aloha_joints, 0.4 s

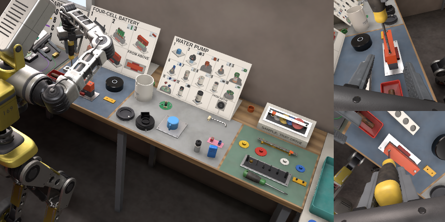R joints 107 3 -91 77 -74 94 17, 432 53 239, 0 0 -100, 84 -55 0, 29. L joints 28 51 -21 104 -65 74 -85, 424 160 166, 5 -91 -42, -92 12 -37, 50. Torso joints 382. Base. Camera -790 -1109 1381, 67 33 -67, 53 -84 11
[0.485, 0.897, -0.370, 1.807, -1.134, 1.289, -1.483, 0.46, 1.863, 0.053, -1.582, 1.339, -1.289, 1.640, 0.305, 0.26, 0.382, 0.000, 0.000, 0.000]

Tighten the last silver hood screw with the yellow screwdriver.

[0.487, 0.897, -0.371, 1.806, -1.134, 1.290, -1.482, 0.46, 1.917, 0.043, -1.664, 1.337, -1.218, 1.579, 1.267, 0.00, 0.382, 0.000, 0.000, 0.000]
